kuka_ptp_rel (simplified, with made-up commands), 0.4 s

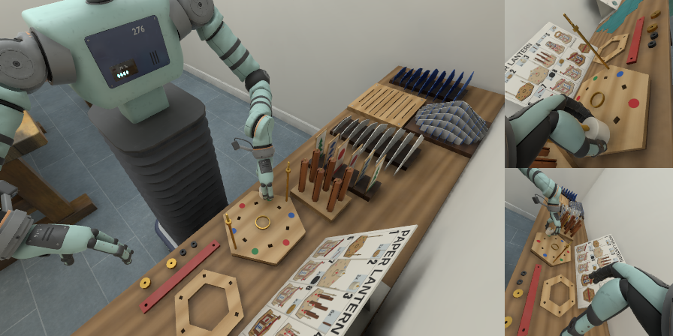R joints 28 54 1 105 113 -108 12, 459 -317 293, 0 0 -100, 64 77 0, 81, tips 13 -10 103, 18 89 104, 3 90 105. L joints 25 29 -39 101 48 -74 37, 449 95 66, -1 1 -100, -84 55 1, 32, tips 13 -15 105, 18 -59 106, 4 -59 105. Torso joints 329. Base. Camera 785 -234 689, -51 44 -74, 70 71 -7

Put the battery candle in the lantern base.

R: PTP_REL {A1 -0.05, A2 0.06, A3 0.01, A4 0.22, A5 0.01, A6 0.01, A7 0.15}
L: PTP_REL {A1 8.38, A2 -10.36, A3 -1.56, A4 -13.74, A5 -4.87, A6 1.14, A7 2.63}
L: GRIP(17.1)
L: SET_thumb({thumb_x 0.0, thumb_y -2.1, thumb_z 0.0})
L: SET_index({index_x 0.1, index_y 1.0, index_z -1.0})
